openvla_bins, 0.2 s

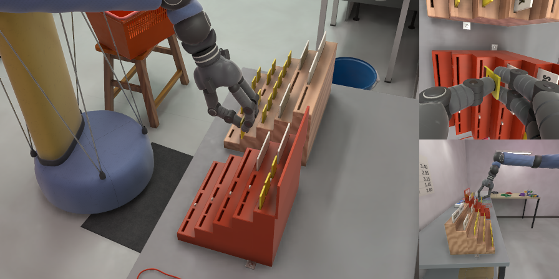R 71 -44 1270, 41 74 53, 84 -9 -53, 0, tips 0 -3 171, 15 16 179, -15 16 179. Base. Camera 1054, -4 -72 -69

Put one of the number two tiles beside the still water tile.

125 147 94 128 128 128 0 128 128 128 128 128 128 128 128 128 128 128 128
